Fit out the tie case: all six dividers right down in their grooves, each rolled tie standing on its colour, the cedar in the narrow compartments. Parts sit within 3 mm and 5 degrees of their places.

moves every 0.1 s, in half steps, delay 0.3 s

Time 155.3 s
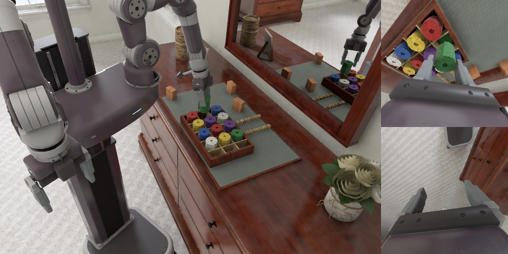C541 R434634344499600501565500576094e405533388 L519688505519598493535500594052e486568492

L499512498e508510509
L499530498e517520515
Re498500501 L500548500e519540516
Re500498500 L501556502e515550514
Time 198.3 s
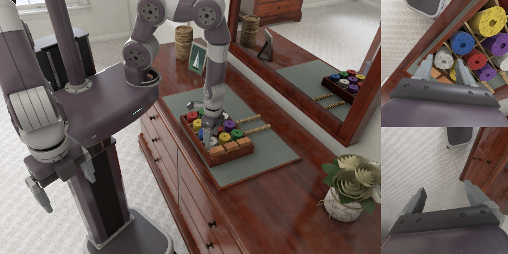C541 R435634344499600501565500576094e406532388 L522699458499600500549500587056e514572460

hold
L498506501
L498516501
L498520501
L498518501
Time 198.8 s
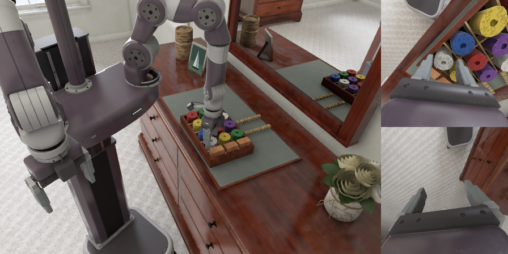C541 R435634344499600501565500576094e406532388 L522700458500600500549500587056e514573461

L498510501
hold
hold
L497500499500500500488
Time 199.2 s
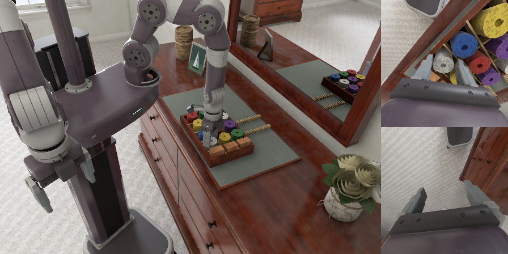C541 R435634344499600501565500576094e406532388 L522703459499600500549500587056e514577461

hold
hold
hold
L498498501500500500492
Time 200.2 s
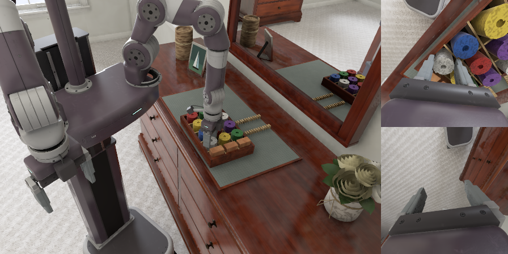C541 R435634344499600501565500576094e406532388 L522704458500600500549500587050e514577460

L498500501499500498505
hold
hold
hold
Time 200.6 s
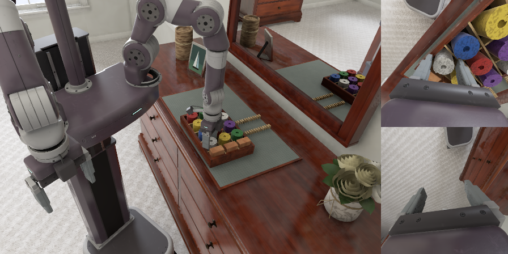C541 R435634344499600501565500576094e406532388 L522704458500600500549500587056e514578460

hold
L498454501
L500414493502500499500
L503410459509500496500
L503430420517500496500
L504444390514500495500
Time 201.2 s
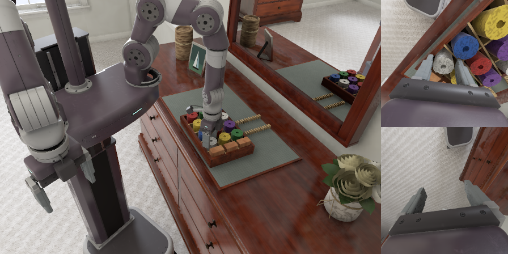C541 R435634344499600501565500576094e406532388 L522701458500600500549500587055e513575461

L506452379505500497520
L506458379492500503500
L503464388484500509538
L501472414484500509500
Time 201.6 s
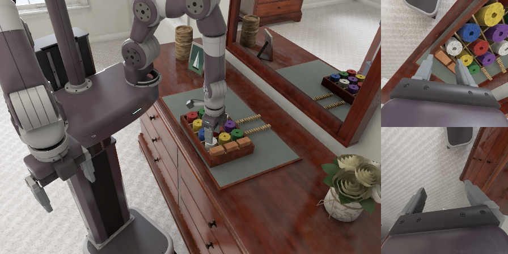C541 R434634344499600501565500576094e406532388 L523685445504600508549491587055e507561447

L500482444
L499490474
L499494491497500499500
L497498499
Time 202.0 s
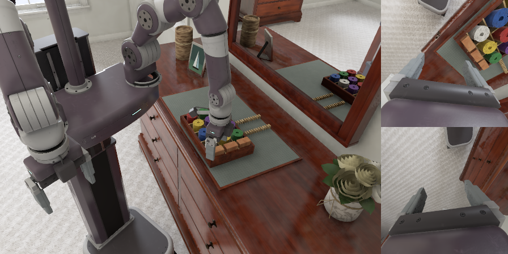C541 R435634343499600501565500576094e406532388 L525678422501600503549497587094e504556437

hold
hold
hold
L498498501
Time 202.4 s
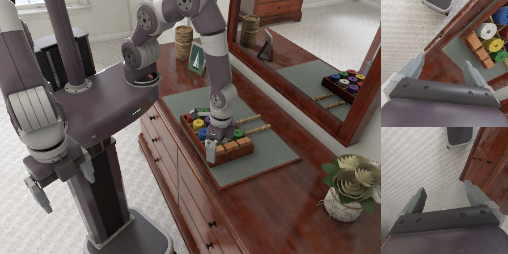C541 R434634344499600501565500576094e405532388 L525677419500600501549499587094e504555436

hold
hold
hold
hold
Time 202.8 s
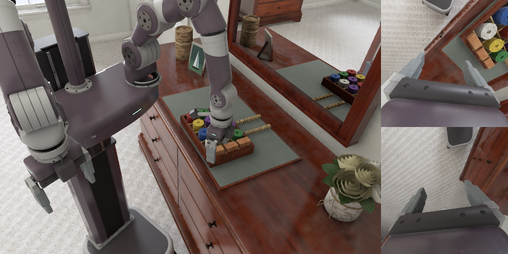C541 R435634344499600501565500576094e406532388 L525677419500600501549499587094e504555436

hold
hold
hold
hold
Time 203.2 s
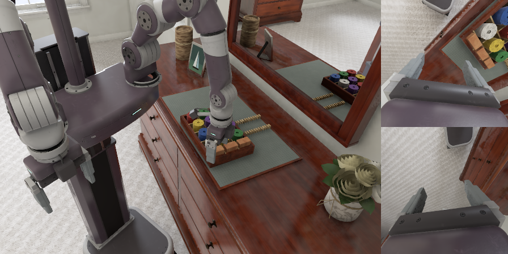C541 R435634344499600501565500576094e406532388 L525677419500600501549499587094e504555436

done
